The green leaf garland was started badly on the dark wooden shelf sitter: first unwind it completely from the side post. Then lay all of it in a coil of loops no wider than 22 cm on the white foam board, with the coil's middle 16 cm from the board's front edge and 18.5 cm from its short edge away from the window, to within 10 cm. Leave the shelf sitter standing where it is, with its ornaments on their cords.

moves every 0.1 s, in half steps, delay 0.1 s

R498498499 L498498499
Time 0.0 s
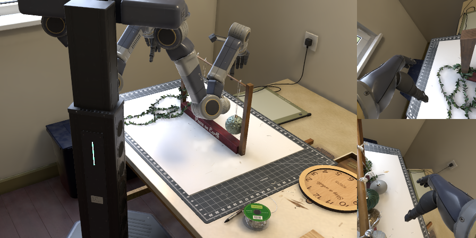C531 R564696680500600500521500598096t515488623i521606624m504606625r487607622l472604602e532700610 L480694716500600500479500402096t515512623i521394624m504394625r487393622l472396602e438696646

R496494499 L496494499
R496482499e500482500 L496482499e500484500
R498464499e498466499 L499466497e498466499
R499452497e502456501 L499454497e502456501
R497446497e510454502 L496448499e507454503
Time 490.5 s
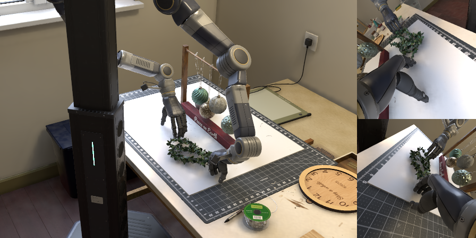C531 R543750572496600506452493587030t515524624i521569625m504569625r488570622l472572609e551653603 L499750649493600495449500586096t515512623i521394624m504394626r488393622l472395602e423673658

hold
hold
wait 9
R494500504 L504500495
R493502508 L509502493
R492500510 L511502487
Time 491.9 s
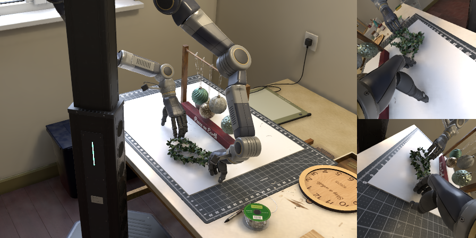C531 R542750572496600506452493587030t515524624i521569625m504569625r488570622l472572609e551653603 L499751649493600495449500586096t515512623i521394624m504394626r488393622l472395602e423673658

R491500512 L508500484
R493500512 L509500482
R491498512e500506517 L509500482
R491498512 L509498482
R491500512 L507498481
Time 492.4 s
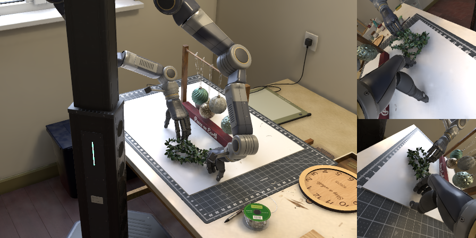C531 R540750575496600506452493587030t515524624i521569625m504569625r488570622l472572609e552654607 L503751645493600496449500586096t515512623i521394624m504394626r488393622l472395602e427671658

R491500512 L507498481
R491500512 L509500482
R494500510 L509500482
R492498510 L509498482
R491498512 L509498482
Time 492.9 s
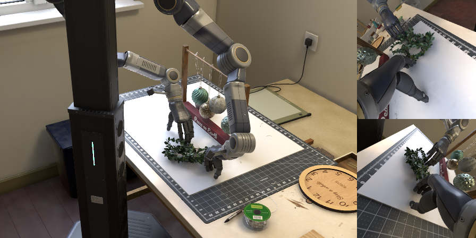C531 R539750578496600506452493587030t515524624i521569625m504569625r488570622l472572609e552654611 L505751640493600495449500586096t515512623i521394624m504394626r488393622l472395602e429670656

R493500512 L507498481
R493500512 L507500481
R492500510 L509498482
R493500506 L504498489
hold
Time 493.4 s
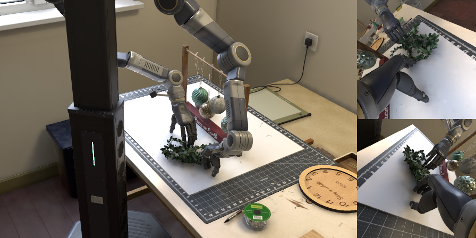C531 R537750582496600506452493587030t515524624i521569625m504569625r488570622l472572609e553654614 L508751635493600495449500586096t515512623i521394624m504394626r488393622l472395602e432669655

R498498499
hold
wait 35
R487498495500508500500 L500500500500502500500
R475498492500514500500 L502500501500504500500
R471500491500516500500 L502498501500504500500
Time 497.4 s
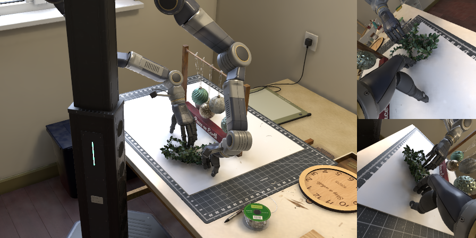C531 R537750582496600506453493588030t515524624i521569625m504569625r488570622l472572609e553654614 L508751635493600495449500586096t515512623i521394624m504394626r488393622l472395602e433669655

R473500492500518500500e491506484 L499498502500504500500
R473500492500518500500 L499498502500504500500
R471498491500516500500 L501500503502504501500
R471498491501518498500 L502500501503506499500
R473500492501518498500 L502498501501506498500
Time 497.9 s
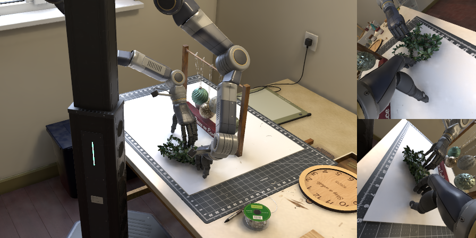C531 R529750579497600507469493595030t515524624i521569625m504569625r488570622l472572609e551655609 L509751636492600496453500588096t515512623i521394624m504394626r488393622l472395602e436667656

R473500492500516500500 L500498500500504500500
R474498490499514502500 L501500503500504500500
R484498485500510500500 L498500506500502500500
R497498481 L494498510
R501498481 L490498513500498500500
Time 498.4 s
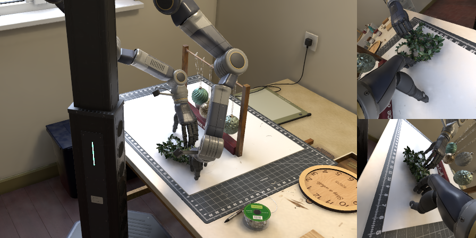C531 R523750576499600507483493598030t515524624i521569625m504569625r488570622l472572609e549655603 L510751636493600496457500590096t515512623i521394624m504394626r487393622l472395602e438665656

R501500481 L490498513
R501500481e490504487 L490498513500498500500
R502498479 L490498513
R501498481 L490500513
R501498481 L492500514500498500500
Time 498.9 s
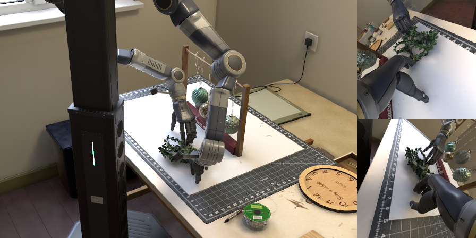C531 R524750571499600508483492598030t515524624i521569625m504569625r488570622l472572609e547655598 L508751640493600496456500590096t515512623i521394624m504394626r487393622l472395602e435667657

R501500481 L492498514
R502498479 L490496513
R502498479 L491498512500498500500
R500498483 L491500512
R498500488
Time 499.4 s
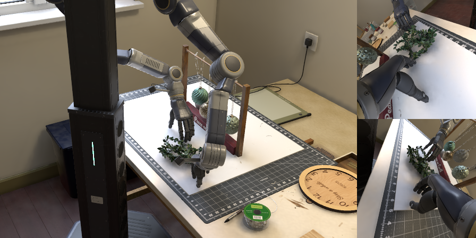C531 R524750565499600508483492598030t515524624i521569625m504569625r488570622l472572609e544654593 L506751644493600496454500589096t515512623i521394624m504394626r487393622l472395602e433668659

hold
hold
hold
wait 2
R499500502
hold
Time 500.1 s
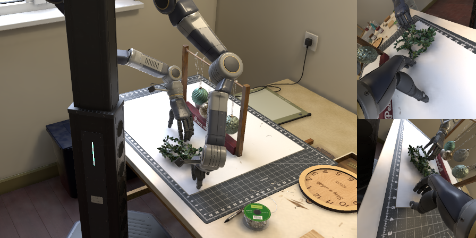C531 R524750564499600507483493598030t515524624i521569625m504569625r488570622l472572609e544654591 L505751645493600496454500589096t515512623i521394624m504394626r487393622l472395602e432668659

hold
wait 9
R502482494 L492486503500496500500
R507466488502502501500 L483472506500494500500
R509460488504504501500 L478468506500494500500
R511458494504506501500e514486501 L480468503500492500500
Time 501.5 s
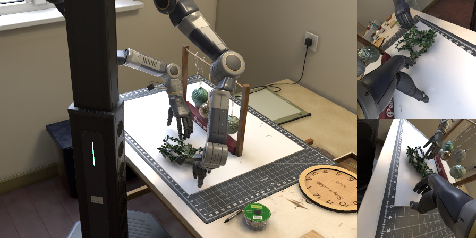C531 R526747563498600508484492598030t515524624i521569625m504569625r488570622l472572609e545652591 L504748646493600496452500588096t515512623i521394624m504394626r487393622l472395602e428671659

R516452502504508500500e522484511 L482462497500486500500
R523446507504510500500 L481456493500482500500
R526446510504512500500 L482452491500480500500
R525446512504512500500 L481450488501478498500
R523448511504510501500 L480450486501478498500
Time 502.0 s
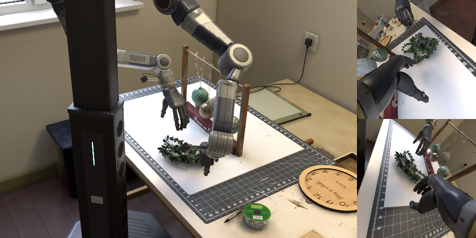C531 R531733564499599512492488599030t515524624i521569625m504569625r488570622l472572609e552646593 L499736645494600495440500580096t515512623i521394624m504394626r487393622l472395602e415676655

R520454508504508501500e519480512 L480450486500478500500
R511474504503506499500 L482454486500478500500
L485460488500482500500
L490476492500490500500
L496492499
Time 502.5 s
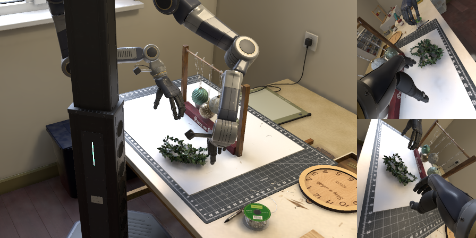C531 R536724566500599514499486599030t515524624i521569625m504569625r488570622l472572609e556642595 L495723641496600494425501566096t515512623i521394624m504394626r487393622l472395602e404679650

hold
hold
R497498501
hold
hold
hold
